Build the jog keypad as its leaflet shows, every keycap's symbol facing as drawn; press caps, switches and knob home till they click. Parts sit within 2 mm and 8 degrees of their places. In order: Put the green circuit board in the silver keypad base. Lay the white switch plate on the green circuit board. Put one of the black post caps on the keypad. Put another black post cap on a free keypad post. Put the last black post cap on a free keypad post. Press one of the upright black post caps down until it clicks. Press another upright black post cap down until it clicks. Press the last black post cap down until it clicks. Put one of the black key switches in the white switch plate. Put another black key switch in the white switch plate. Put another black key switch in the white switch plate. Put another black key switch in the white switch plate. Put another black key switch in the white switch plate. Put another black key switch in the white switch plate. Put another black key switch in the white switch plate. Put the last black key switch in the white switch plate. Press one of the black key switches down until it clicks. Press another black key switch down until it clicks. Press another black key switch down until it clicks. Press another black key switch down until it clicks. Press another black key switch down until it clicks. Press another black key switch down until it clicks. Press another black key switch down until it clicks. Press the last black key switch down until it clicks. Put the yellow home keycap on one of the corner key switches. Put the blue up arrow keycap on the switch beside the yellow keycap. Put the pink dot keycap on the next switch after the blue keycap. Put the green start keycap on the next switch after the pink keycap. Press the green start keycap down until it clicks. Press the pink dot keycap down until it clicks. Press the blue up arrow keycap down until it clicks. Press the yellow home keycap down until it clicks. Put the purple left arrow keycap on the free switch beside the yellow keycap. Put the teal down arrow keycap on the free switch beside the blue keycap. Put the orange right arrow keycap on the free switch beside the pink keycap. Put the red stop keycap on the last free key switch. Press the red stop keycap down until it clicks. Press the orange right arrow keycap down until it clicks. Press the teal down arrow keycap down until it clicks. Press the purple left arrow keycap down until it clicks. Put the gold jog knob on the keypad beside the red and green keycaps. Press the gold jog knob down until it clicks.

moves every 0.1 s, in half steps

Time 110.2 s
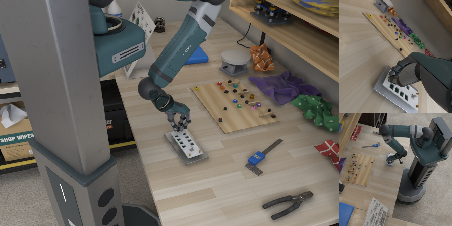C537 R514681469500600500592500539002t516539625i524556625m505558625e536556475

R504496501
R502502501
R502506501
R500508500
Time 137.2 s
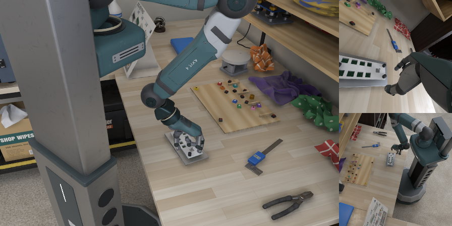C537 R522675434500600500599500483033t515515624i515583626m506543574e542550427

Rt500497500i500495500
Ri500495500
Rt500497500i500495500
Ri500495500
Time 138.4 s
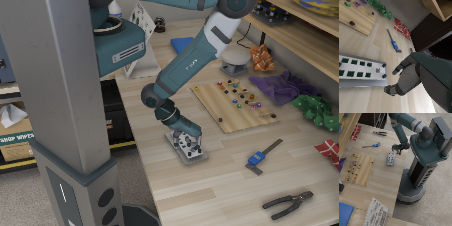C537 R522675434500600500599500483026t515512624i515564626m506543574e542550427

Ri500494500
Ri500494500
Rt500502500
Rt501512499i502491497m500500499
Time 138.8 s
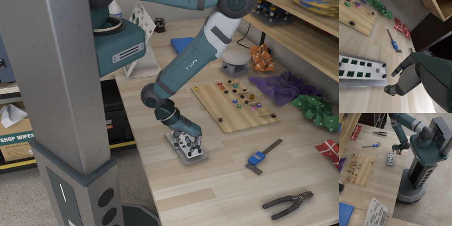C537 R522675434500600500599500483022t515513624i516558626m506543574e542550427

Rt500507500i500497500m500501500
Rt500507500i500499500
Rt499505500
Rt500505500
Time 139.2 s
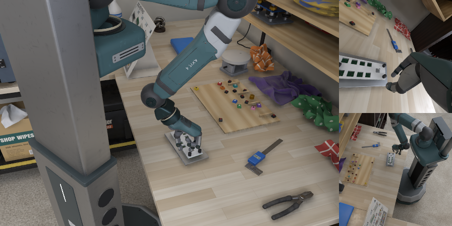C537 R522675434500600500599500483012t515522624i516555625m506544574e542550427

Rt500505500
Rt500505500
Rt500505500
Rt500505500
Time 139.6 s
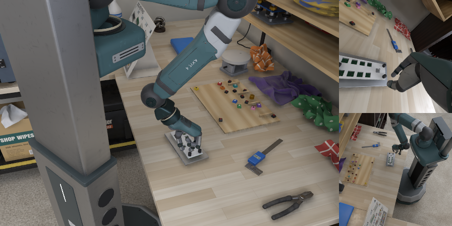C537 R522675434500600500599500483006t515528624i516555625m506544574e542550427

Rt500505500
Rt500505500
Rt500504500
Rt500504500
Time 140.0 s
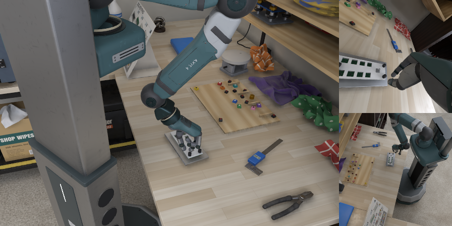C537 R522675434500600500599500483001t515533624i516555625m506544574e542550427

Rt500504500
Rt500504500
Rt501509497i502490496m500500499
Rt500502500i500500501m500499500
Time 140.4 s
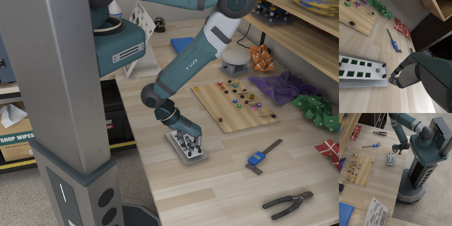C537 R522675434500600500599500483000t516539623i517552624m506544574e542550427

Rt500506498i501494498m500500499
R506508507500496500500t500506498i501494498m500500497
R513522518500492500500t499499501i499502500m500500501
R515530521500490500500i499504501
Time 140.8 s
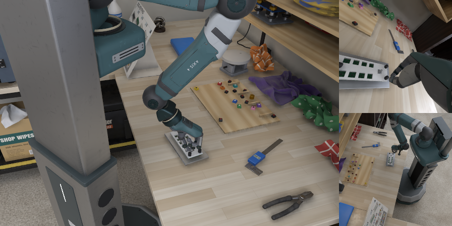C537 R523678436500600500599500487000t515539624i516553625m506544573e543551429

R508524515
R503516505
R500512500
R500512500
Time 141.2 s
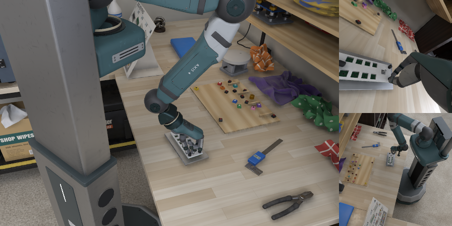C537 R524681437500600500599500488000t515538624i516555625m506543575e543554431

R500512500
R500512500
hold
hold
R502496500
